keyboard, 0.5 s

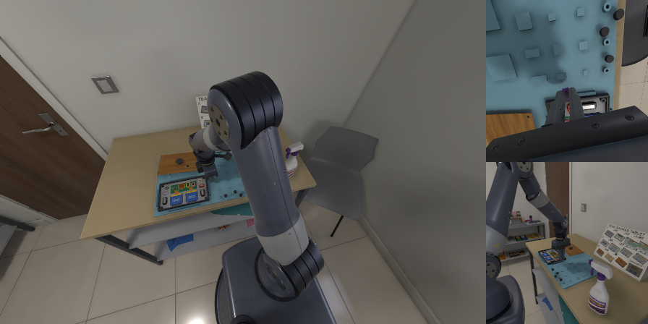R -138 621 417, 1 100 0, 39 0 -92, 10. Base. Camera 675, 0 77 63, 100 0 0

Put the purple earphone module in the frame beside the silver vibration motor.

> a114 f2 s31 e5 x3
